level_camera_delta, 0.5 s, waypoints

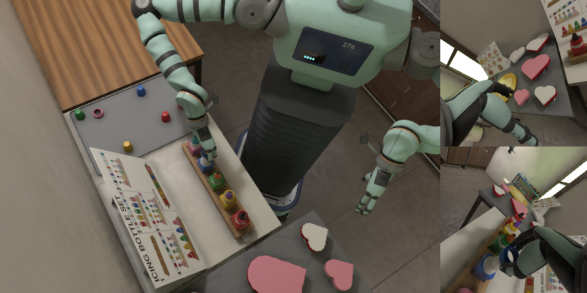R 24 978 460, 0 100 0, 42 0 -91, 30, tips 13 19 104, 17 61 105, 3 61 105. L 460 892 298, 0 100 0, 31 0 95, 81, tips 13 10 103, 18 -89 104, 3 -90 105. Base. Camera 1137, 6 90 44, 100 -7 0

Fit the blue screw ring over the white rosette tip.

R499500498500449499485t501528490i499480494m501489497 L499500499500500500500 B500500500
